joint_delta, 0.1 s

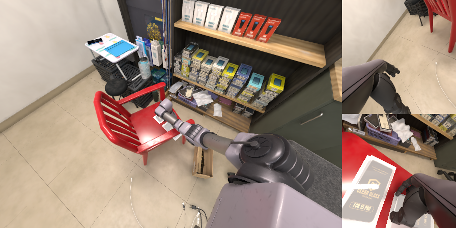R joints 27 14 49 5 -86 113, 495 -419 337, 17 44 -88, -50 -74 -46, 25, tips 15 19 124, 23 73 126, 5 44 74, -11 40 66, -27 38 60. L joints -20 12 139 0 -89 1, 319 329 527, -12 19 -97, -99 4 13, 96, tips 15 12 123, 26 -105 124, 5 -106 125, -16 -106 122, -40 -102 103. Torso joints 109. Base. Head -54 59. Camera 200 -56 1207, 30 -42 -85, -81 -58 0

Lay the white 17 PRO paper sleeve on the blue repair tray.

R502490499491502467501t500500500i500501500m500500500r500500500l500500499 L499501501501500501500 B500500500
